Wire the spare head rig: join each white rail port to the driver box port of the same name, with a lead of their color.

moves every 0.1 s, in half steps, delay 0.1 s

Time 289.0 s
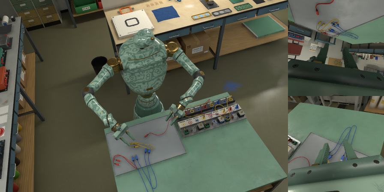C551 R444854435565557450439500421040e367819522 L510866478437557447564500423040e576847571

hold
L500498500 B499498500
B496492500
B491483499
B487475499
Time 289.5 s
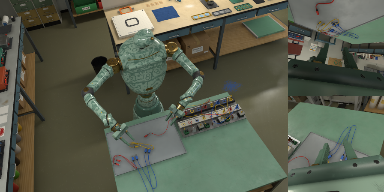C551 R443854435565558450439500421040e366819522 L508866478437557447564501423040e575847571

B483468499
B481464499
B479461499
B479461498
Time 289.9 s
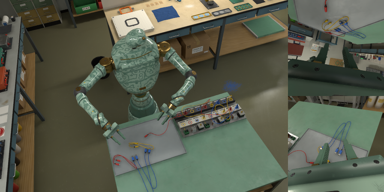C551 R426854438565557450438500421040e352819525 L492866481437557448564500423040e561847573

B481463498
B483467499
B486473499
B490481499
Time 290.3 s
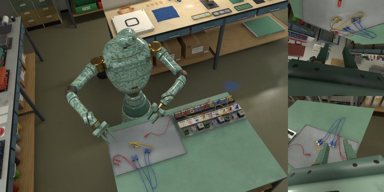C551 R408854441564557449438500421040e334819528 L475866484437557448564500423040e544847576

B495490499
hold
hold
L503500501
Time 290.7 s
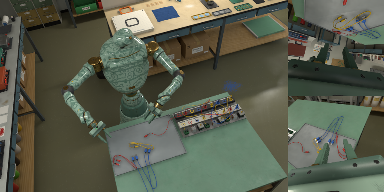C551 R404854442564557449438500422040e328819530 L470866485437557448564500423040e538847577

hold
hold
hold
hold
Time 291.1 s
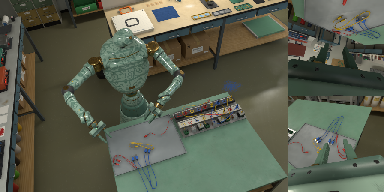C551 R404854442564557449438500422040e328819530 L470866485437557448564500423040e538847577

L493506492
L485518485
L485540485
L491562491
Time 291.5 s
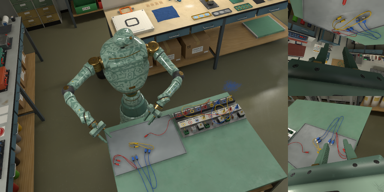C551 R404854442564557449438500422040e328819530 L469869483437557448563500423040e536847576

L495580496
L497590499
L497586499
L498574501
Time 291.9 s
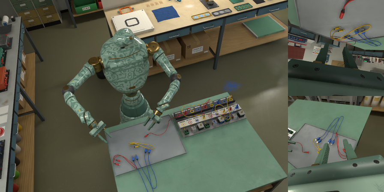C551 R404854442564557449438500422040e328819530 L468886482436557448563500423040e531855577

L500552500
L500536500
L500518500
hold
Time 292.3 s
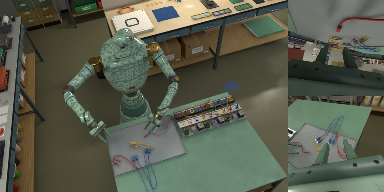C551 R404854442564557449438500422040e328819530 L468896481437557448564500423040e528860578

hold
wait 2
L496512497500502500480
L491526496
L488540495
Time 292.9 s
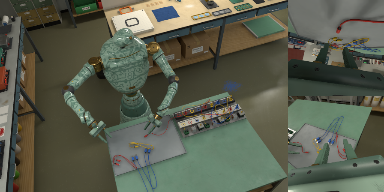C551 R404854442564557449438500422040e328819530 L468898481436557448563500423028e527861578

L490546494
L494544497499500498500
L496536497
L500528500
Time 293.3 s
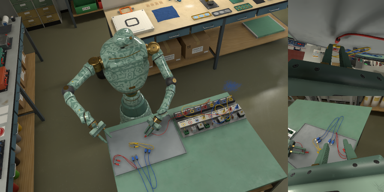C551 R404854442564557449438500422040e328819530 L465907480436557449563500422020e521864577

L499522503
L501512502
hold
hold
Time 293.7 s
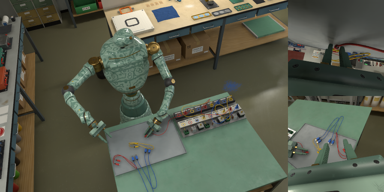C551 R404854442564557449438500422040e328819530 L465911480436557448563500422020e519866577

hold
L501504502502500499480
L501500502
hold
hold
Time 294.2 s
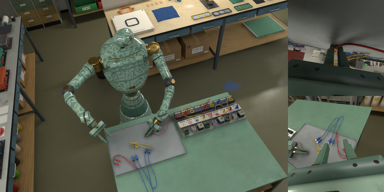C551 R404854442564557449438500422040e328819530 L465911480436557449563500422011e519866577

hold
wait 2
L501484502
L503464501
L505438502496500497500
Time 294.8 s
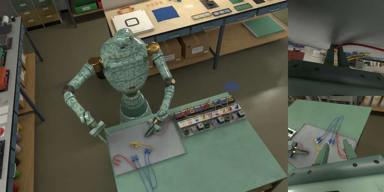C551 R404854442564557449438500422040e328819530 L465910480436558449563500422011e520865577

L512422505494502494500
L527402508491506484500
L544392510488510473500
L566388517482514462500
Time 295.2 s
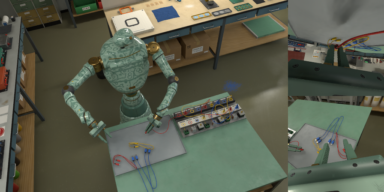C551 R404854442564557449438500422040e328819530 L468894481439559447562494421011e528859577

L584396521481516456500
L605414525481520451500
L620438529481522449500
L633464533483526443500
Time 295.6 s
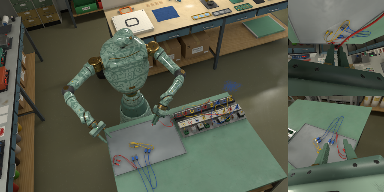C551 R404854442564557449438500422040e328819530 L485873485453569445547466418011e542845580

L642484535484528441500
L646496535487530439500
L644500536491532437500
L644502536494532435500
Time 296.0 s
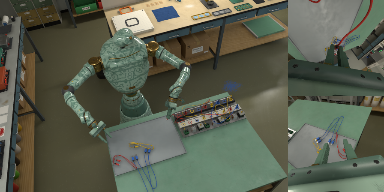C551 R404854442564557449438500422040e328819530 L513868492473578443511444418011e553837590

L644502536497532436500
L646502535501534438500
L644500536504534441500
L645502538507532442500
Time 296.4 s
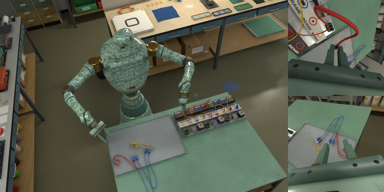C551 R404854442564557449438500422040e328819530 L543869499496584445467447422011e559833600

L643506537509530445500
L640518536514528449500e511488528
L633532535514526454500
L614554530512522459500
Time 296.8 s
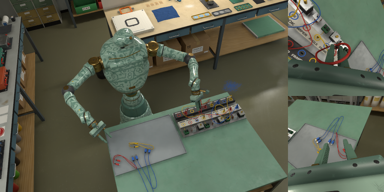C551 R404854442564557449438500422040e328819530 L573871507518585450433473431011e562830607

L593576525512518467500
L564582518510514476500
L540576510506508486500
L519560506502504492500
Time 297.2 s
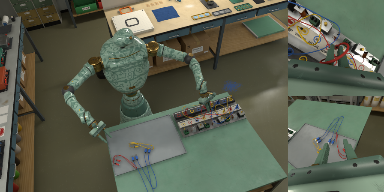C551 R404854442564557449438500422040e328819530 L593884513531583454420497440011e562834609

L504542503
L498524501
hold
hold
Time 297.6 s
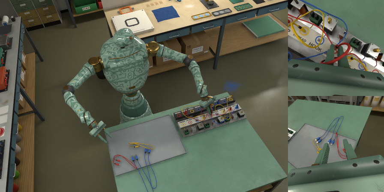C551 R404854442564557449438500422040e328819530 L596894514533583455419500441011e560837608

hold
hold
hold
L497498499
hold
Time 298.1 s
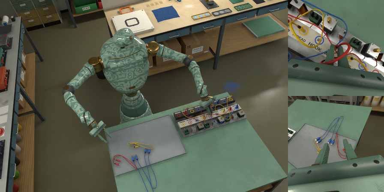C551 R404854442564557449438500422040e328819530 L596894514533583455419500441011e560837608

hold
hold
L500512504497500499500
L499522507496500497500
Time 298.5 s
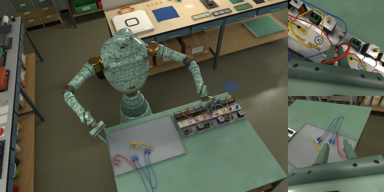C551 R404854442564557449438500422040e328819530 L596894513533583454419500441011e560837608

L500522504496500497500
L500512500
L498510501
L498508501
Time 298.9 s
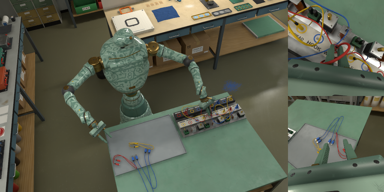C551 R404854442564557449438500422040e328819530 L596898514535581453419500441011e560839609

L499508503
hold
hold
hold
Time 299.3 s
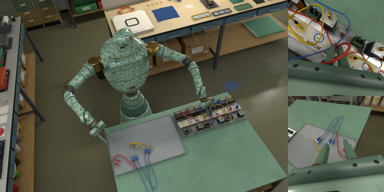C551 R404854442564557449438500422040e328819530 L596899514535581453419500441011e560839609

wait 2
L500506500501500502500
L500510500
L500516500504500503500
L499522498
L499526498504500503500
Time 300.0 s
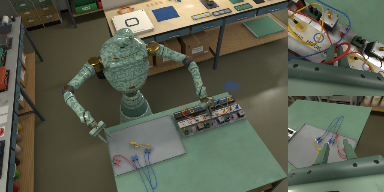C551 R404854443564557449438500422040e328819530 L596899514534581453419500441011e560840609

L502526499505500504500
L502526499
L500526500
L500526500
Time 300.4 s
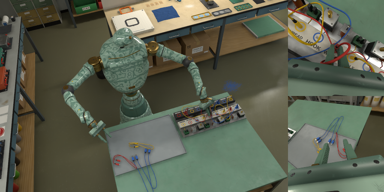C551 R404854443564557449438500422040e328819530 L596900514534582454420500441011e559840608

hold
L500524500
L500514500
L500504500503502501500
L500490500500500500500
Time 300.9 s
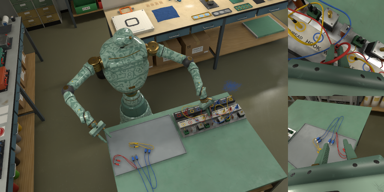C551 R404854443564557449438500422040e328819530 L596900514534582454420500441011e559840608

L500476500497500499500
L502466499
L502460499496500497500
L498480501
